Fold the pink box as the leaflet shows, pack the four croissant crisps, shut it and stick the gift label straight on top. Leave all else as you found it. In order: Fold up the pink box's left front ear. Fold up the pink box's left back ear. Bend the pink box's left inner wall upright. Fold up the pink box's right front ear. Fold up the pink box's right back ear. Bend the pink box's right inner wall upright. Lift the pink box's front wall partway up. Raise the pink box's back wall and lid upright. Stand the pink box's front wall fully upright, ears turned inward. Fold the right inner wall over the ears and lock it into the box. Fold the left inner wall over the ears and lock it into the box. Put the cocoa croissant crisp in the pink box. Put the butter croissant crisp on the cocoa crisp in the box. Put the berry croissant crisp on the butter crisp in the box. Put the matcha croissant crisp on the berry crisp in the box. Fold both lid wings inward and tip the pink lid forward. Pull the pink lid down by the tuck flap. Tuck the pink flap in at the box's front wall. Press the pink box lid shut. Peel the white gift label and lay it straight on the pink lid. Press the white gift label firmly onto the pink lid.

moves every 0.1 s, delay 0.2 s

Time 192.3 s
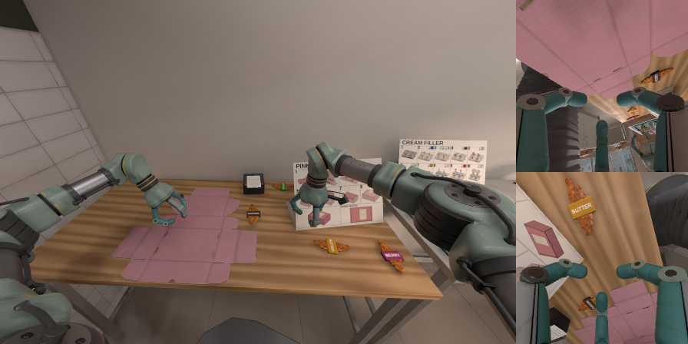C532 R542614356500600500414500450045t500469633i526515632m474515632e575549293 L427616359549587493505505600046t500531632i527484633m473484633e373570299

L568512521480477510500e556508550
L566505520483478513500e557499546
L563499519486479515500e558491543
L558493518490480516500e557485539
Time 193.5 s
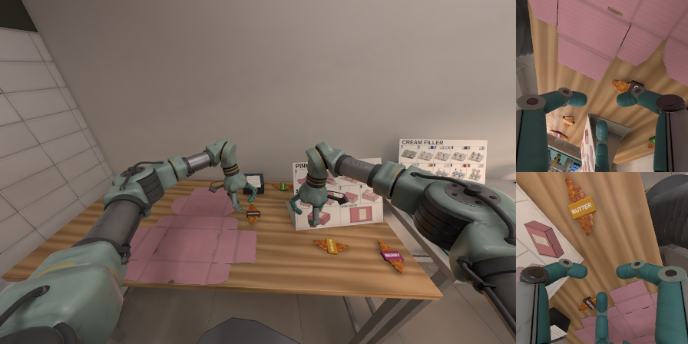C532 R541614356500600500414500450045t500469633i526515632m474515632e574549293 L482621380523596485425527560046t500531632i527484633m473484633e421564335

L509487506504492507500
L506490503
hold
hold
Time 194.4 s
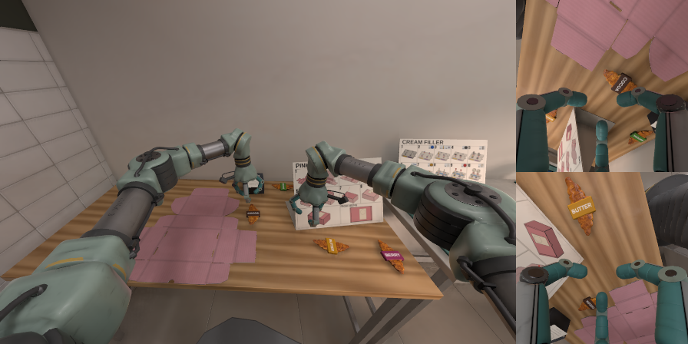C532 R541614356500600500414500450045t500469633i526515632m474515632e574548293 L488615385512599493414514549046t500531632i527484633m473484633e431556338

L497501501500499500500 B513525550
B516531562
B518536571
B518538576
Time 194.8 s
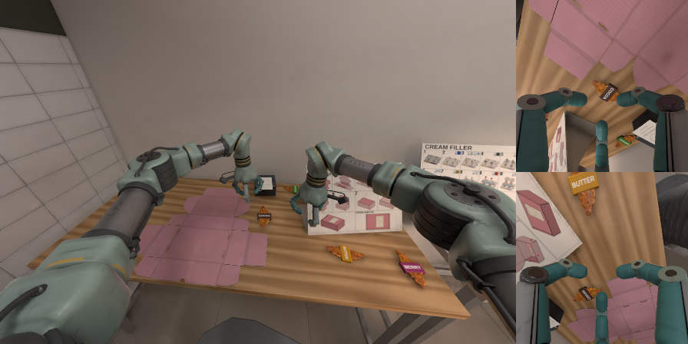C532 R540614356499600501414500450045t500469633i526515632m474515632e572549294 L487614385512599493414513550046t500531632i527484633m473484633e429556339

B519539577
B518537574
B516534567
B513528557
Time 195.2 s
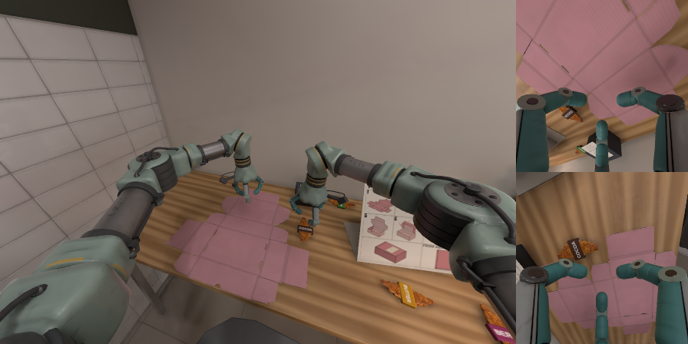C532 R541614355500600500414500450045t500469633i526515632m474515632e574548292 L487615384512599493414514549046t500531632i527484633m473484633e430556337

B511521543
B507513528
hold
L503497497
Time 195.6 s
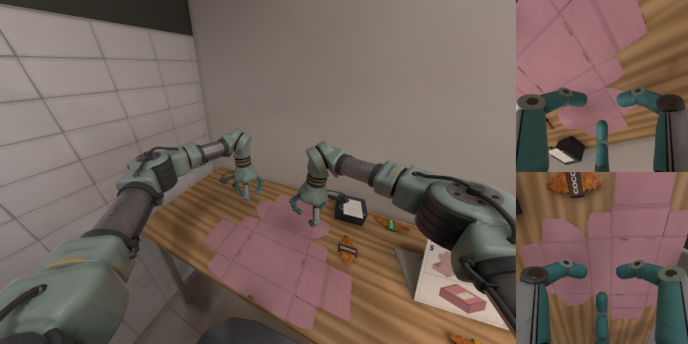C532 R541614355500600500414500450045t500469633i526515632m474515632e574548293 L488615384512599493414514549046t500531632i527484633m473484633e429556337

hold
hold
hold
hold
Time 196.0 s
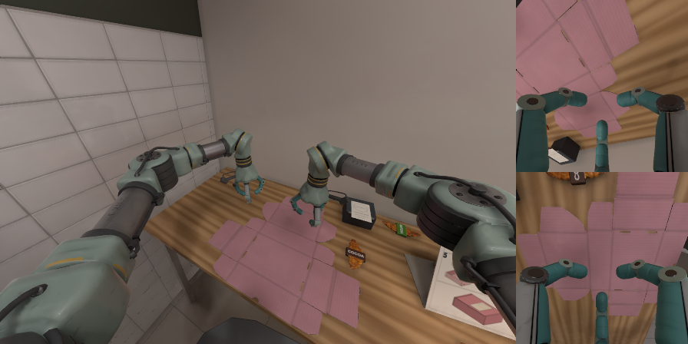C532 R542614355500600500414500450045t500469633i526515632m474515632e575548292 L488614384512599493414514549046t500531632i527484633m473484633e431556338

hold
hold
hold
R502517497 L502519498
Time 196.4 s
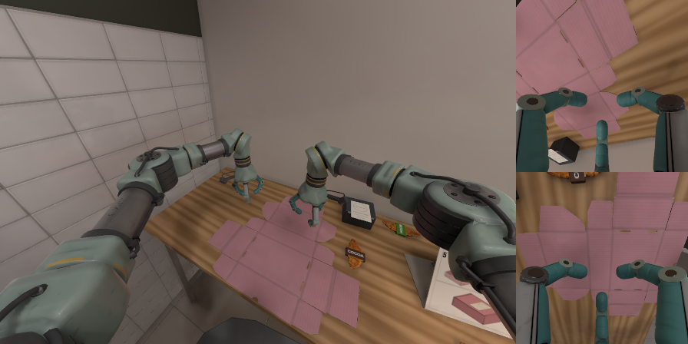C532 R541614356500600500414500450045t500469633i526515632m474515632e574548293 L488615385512599493414514549046t500531632i527484633m473484633e431556337

R501535498 L502541499
R501552498 L501560499
R501555499 L502564500500501500500
R502556498 L502563499
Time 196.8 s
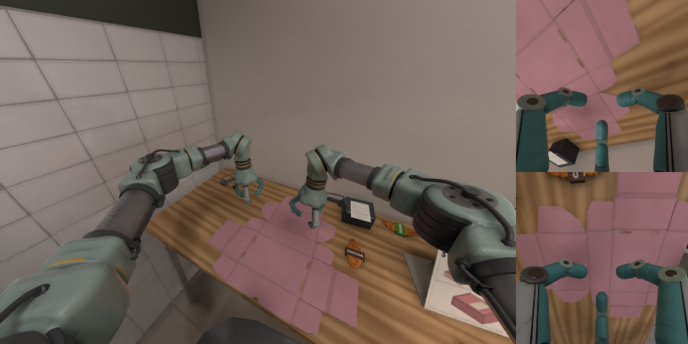C532 R541619356500600500414500450045t500469633i526515632m474515632e574551293 L488620385512599493414514549046t500531632i527484633m473484633e431559338

R502555497500501500500 L503559498
R503555497 L502541497
R502552497 L501521498
R501542498
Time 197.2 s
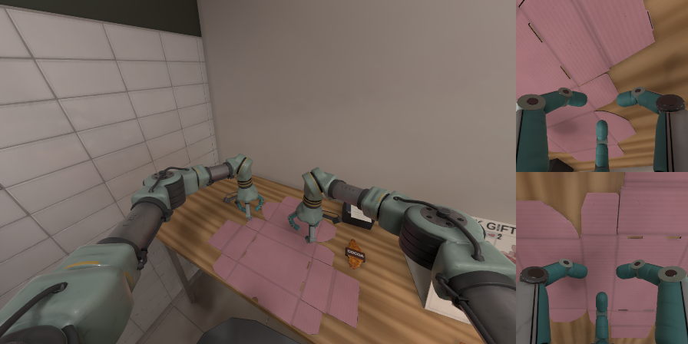C532 R541638355500600500414500450045t500469633i526515632m474515632e573564293 L488642385512599493414514550046t500531632i527484633m473484633e434571337

R500530498501500500500
R501521498
R500516498
R501511498
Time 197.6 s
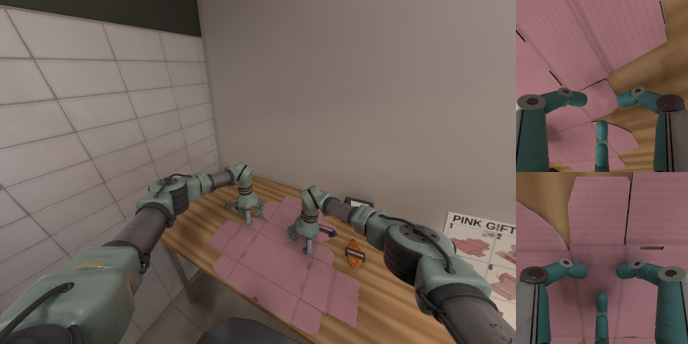C532 R542652355500600499413500450045t500469633i526515632m474515632e569574293 L489648385512599493414514550046t500531632i527484633m473484633e435575337

Rm499500501
Rt500501500i498499500m502499500
Rt500504500i494497499m506496499
Rt500506499i490495497m510494497
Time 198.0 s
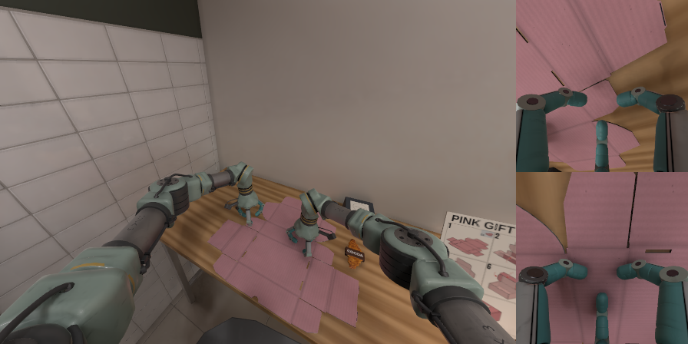C532 R542656357500600501413500450045t500469631i527515631m474515631e568576294 L489647386512599493414514550046t500531632i527484633m473484633e436575338

Rt500507499i491495497
Rt500503501i497498500m503498500
Rt500500502i502501502m497501502
Rt500497503i505502503m495502503 L499498499
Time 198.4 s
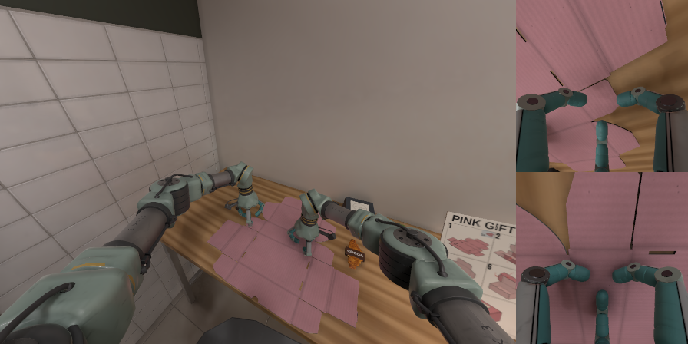C532 R543656357500600501413501450033t500473629i520512628m480512629e568576294 L489648386512599493414514550046t500531632i527484633m473484633e436575337

Ri506503504m494503504
Rt500496504m494504504
R498506495i506504504m494504504
Rm494504504
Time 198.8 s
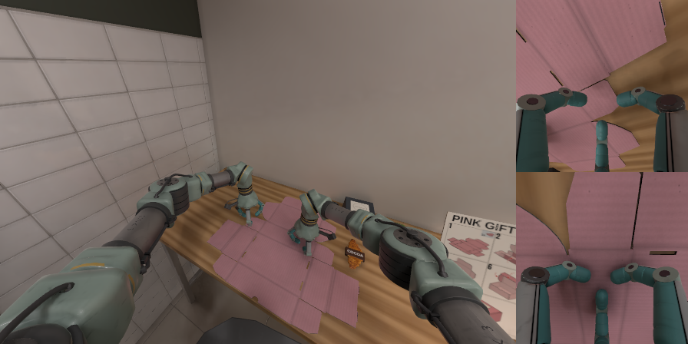C532 R542656357501600501413501450029t500474628i519511628m482510628e568576293 L489647386512599493414514550046t500531632i527484633m473484633e436575337

Rt500496504i506504504
Rm494504504
L501503499
L501510499
L501517499
L500519499
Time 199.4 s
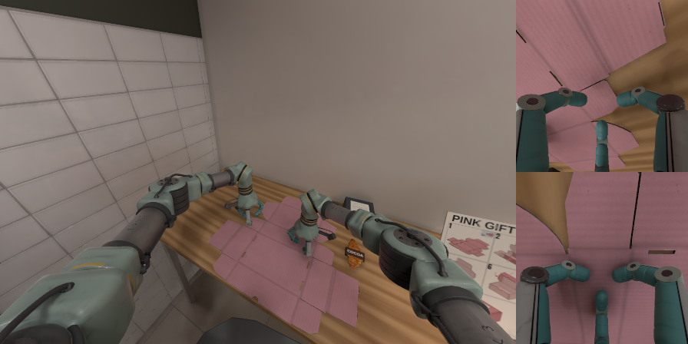C532 R542656357500600501413501450034t500473629i521512629m479512629e568576294 L488648386512599493414514550046t500531632i527484633m473484633e436575337

L502515498
L506508496
L509502494
L509498494
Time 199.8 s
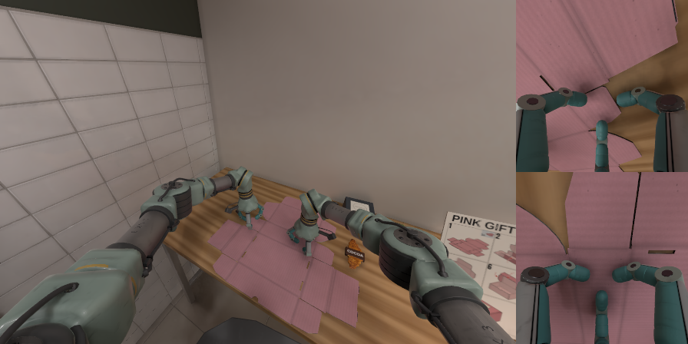C532 R542656357500600501413501450034t500473629i521512629m479512629e568576294 L489654386512599493414514550046t500531632i527484633m473484633e437578337

L508494495
L506490496
L504488497
L503487497
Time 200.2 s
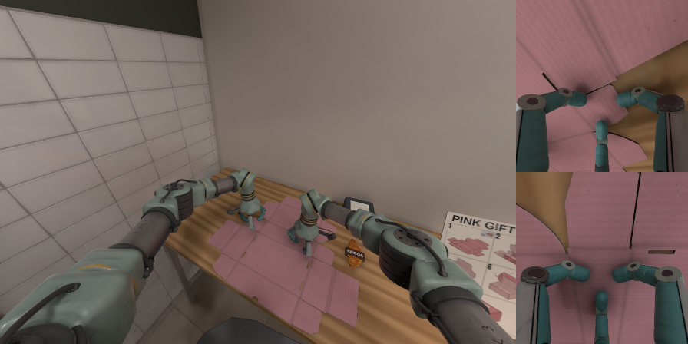C532 R542656357500600501413501450034t500473629i521512629m479512629e568576294 L491654384512599493414514550046t500531632i527484633m473484633e438579337

L503486497499500499500
L503486497
L506484496499500498500
L510479494
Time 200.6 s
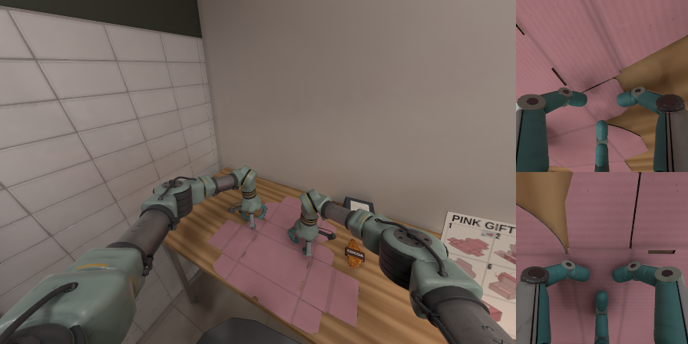C532 R542656357500600501413501450035t500473629i521512629m479512629e568576294 L492650384512599493414514550046t500531632i527484633m473484633e438577337

L516476491499500498500
L520476488499500497500
L524481485498500497500
L526485484498500497500
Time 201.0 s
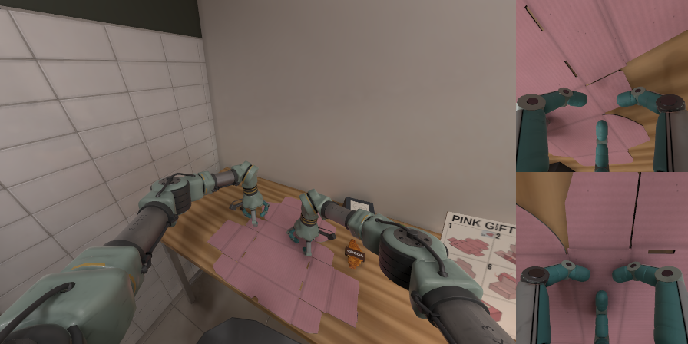C532 R542656357500600501413501450035t500473629i521512629m479512629e568576294 L495645382514599492415516550046t500531632i527484633m473484633e437574338

L527490484498500497500
L529496483498500496500
L528503483498500496500
L527510483
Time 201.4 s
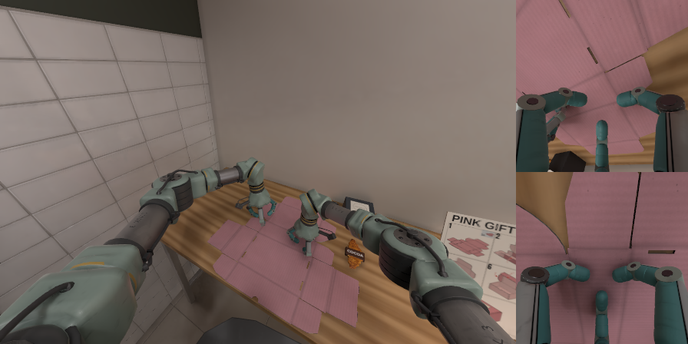C532 R542656357500600501413501450035t500473629i521512629m478512629e568576294 L503639377518598490415520549046t500531632i527484633m473484633e439572338

L525516485
L523521486500500501500
L520524489501500502500
L518526489502500503500
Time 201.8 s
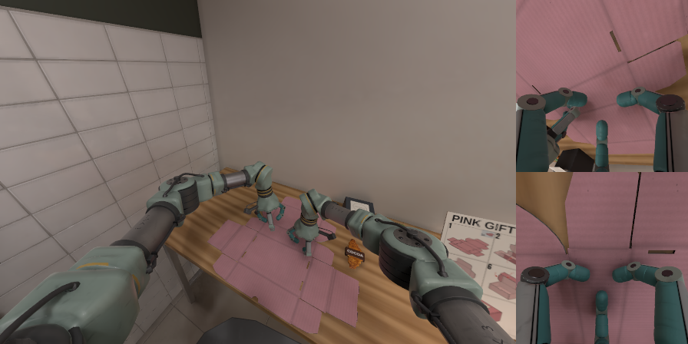C532 R542656357500600501413501450035t500473629i521512629m478512629e568576294 L511640372521597488416524549046t500531632i527484633m473484633e443575338

L513512492
L508483495
L503455498
L501439499
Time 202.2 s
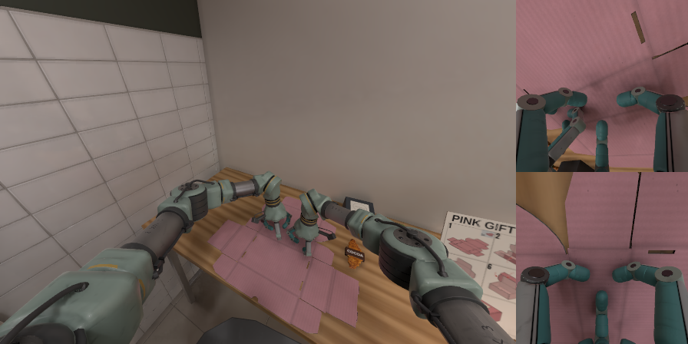C532 R542656357500600501413501450035t500473629i521512629m478512629e568576294 L518649368518598489415521549046t500531632i527484633m473484633e449580337

R499500496 L490450494500500501500
R499486496 L472475485
R494479486 L455500477500500502500
R484480469t500498501 L446513472501500502500
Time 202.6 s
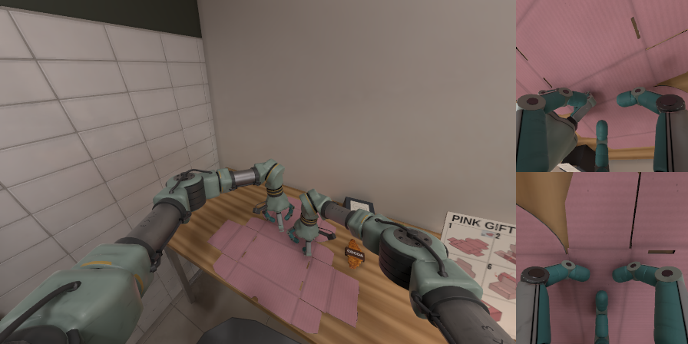C532 R542656357500600501413501450035t500473630i522512629m478512630e568576294 L519633368518598490415521549046t500531632i527484633m473484633e447570339

R474487452t500499500i502501501m498501500 L444515470
R469495442t500499500m499501500 L444515469501500502500
R469497441 L444515470
R469499442 L444516471500500502500
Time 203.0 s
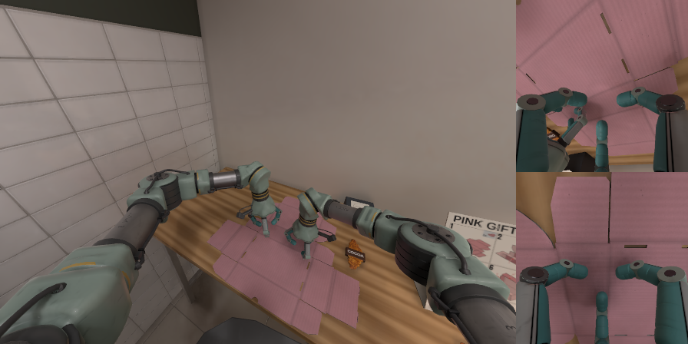C532 R537651348500600500413500450044t500470632i526515632m474515632e576572291 L503635359516598491415519549046t500531632i527484633m473484633e428571336

R469499442 L444517471500500502500
R468500442 L444516471501501502500
R468499442 L445516471501501502500
R468499442 L444515471501500502500
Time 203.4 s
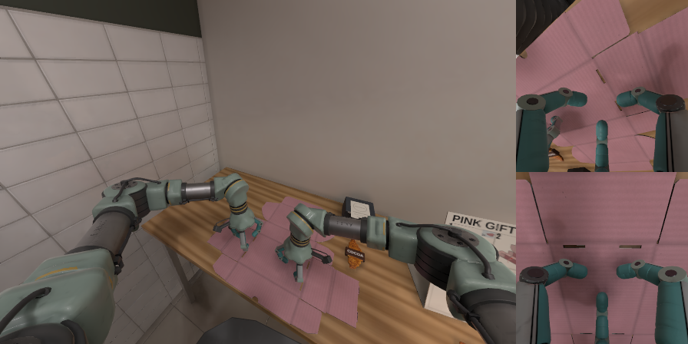C532 R527651330500600501413500450045t500469633i527515633m473516632e581571290 L484641351515599492415517549046t500531632i527484633m473484633e410573330

R474499452 L455513476500500502500
R484499469 L472507484
hold
hold
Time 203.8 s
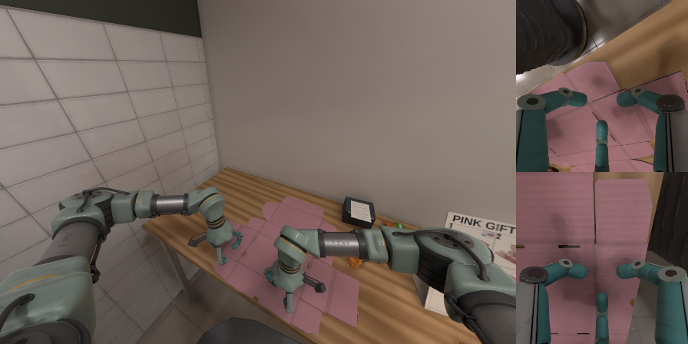C532 R516651311500600501413500450045t500469633i527515633m473516632e581573290 L465647342513599493414514550046t500531632i527484633m473484633e394574320

hold
hold
hold
hold
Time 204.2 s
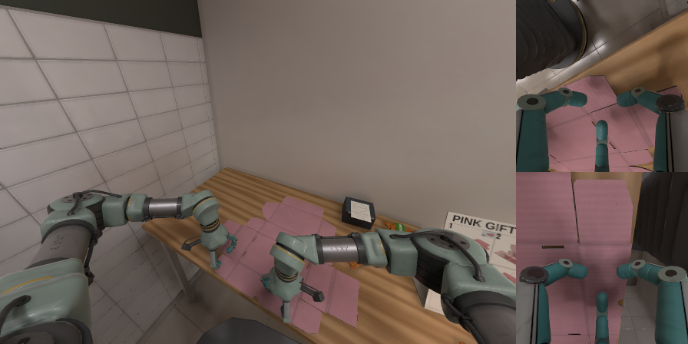C532 R514651308500600500413500450045t500469633i527515633m473516632e580574290 L462648340512599493414514550046t500531632i527484633m473484633e391574319

hold
R500499499
hold
hold
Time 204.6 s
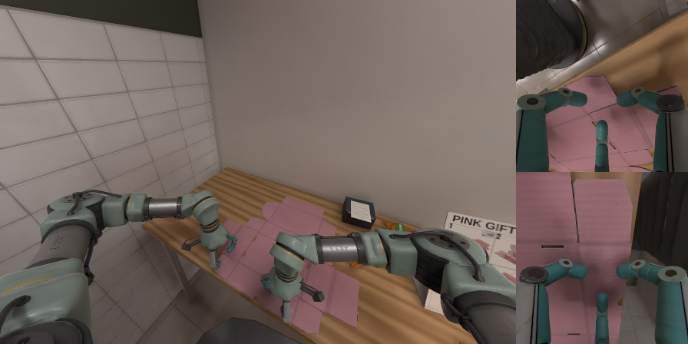C532 R514651308500600500413500450045t500469633i527515633m473516632e580574290 L462647340512599493414514550046t500531632i527484633m473484633e392573319

R500506499 L500508499
R500513499 L499516499
R500520499 L499521499
R500520499 L500519499
R500514499 L504512497
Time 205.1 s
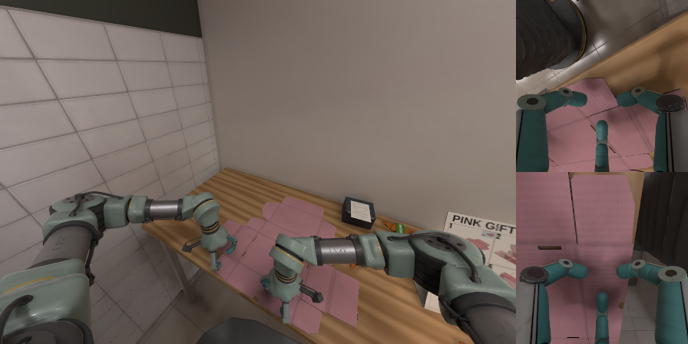C532 R514654308500600500413500450045t500469633i527515633m473516632e580575290 L462651340512599493414514550046t500531632i527484633m473484633e392575319

L508505495
L510499495
Rt500500502i500501503m499500502 L509496495
Rm499501503 L506492497
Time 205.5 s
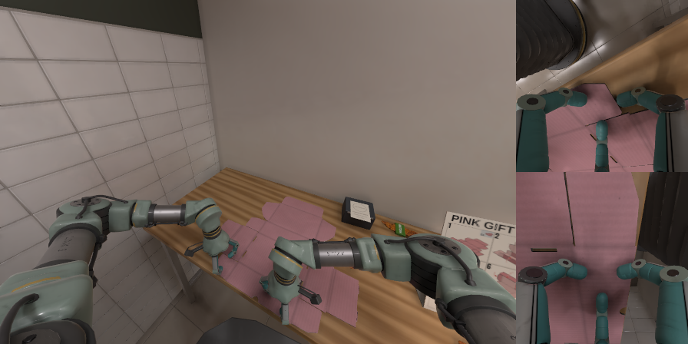C532 R514656309500600501413500450046t500469631i527515631m474515631e579578291 L463655340512599493414514550046t500531632i527484633m473484633e393577320

Rt500500503 L505489497t500499500
Ri499502504 L505486497t500497500
Rm498501504 L505485497500500499500t500496499
Rt500500503i499502504 L505485497
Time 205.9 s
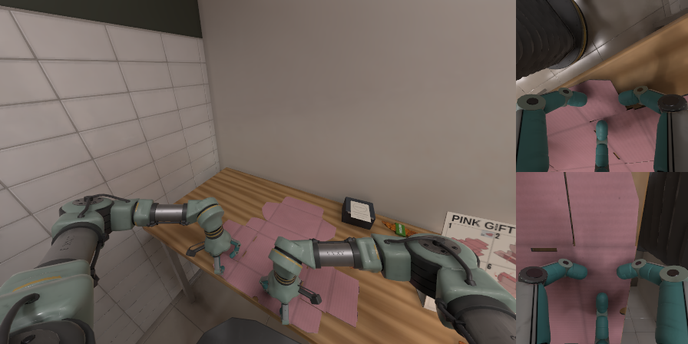C532 R514656309500600500413500450045t500469631i527515631m474515631e579577290 L465653339512599493414514550048t500534634i527484633m473484633e394577321

Ri499502504 L506485496499500498500t500494498
Rt500500503m498501504 L510481494t500493497
Rt500499503i499503504 L515476491498501497500t500492497
Rm497501504 L521475487498501497500t500491496
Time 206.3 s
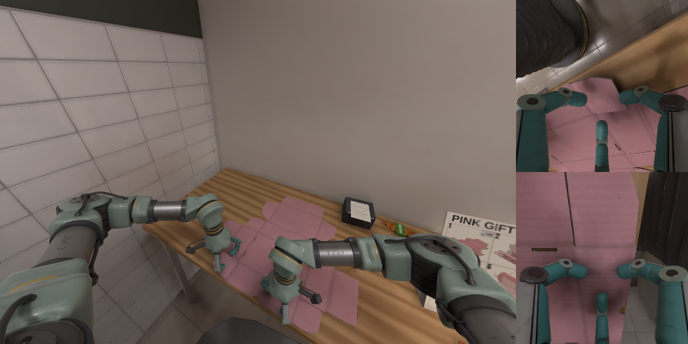C532 R514656309500600500413500450045t500469632i527515632m474515632e579577290 L466648339513599493414515549049t500535634i527484633m473484633e394576321

Ri499503504 L526478485498501496500
Rt500499503 L530485483498501496500t500491497
Rm497502504 L531491482497501496500
Ri499504504 L531498482497500496500t500497503e517506510
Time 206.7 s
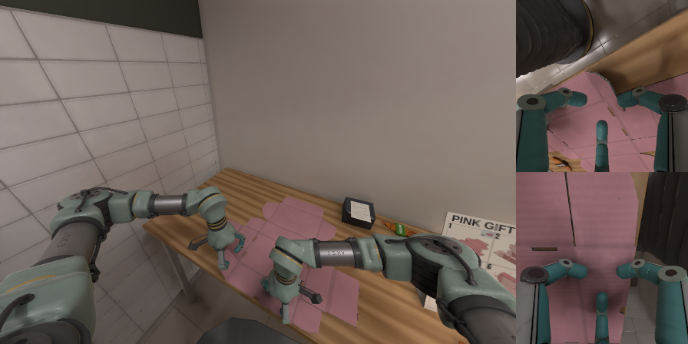C532 R514655309500600501413500450045t500469633i527515632m474515632e580577291 L472640336515598492415517549045t500530629i527484633m473484633e395573323

Rm496502503 L530503482497500496500t500501505
L529509483t500505506
L527515484t500508506
L524519486t500506503
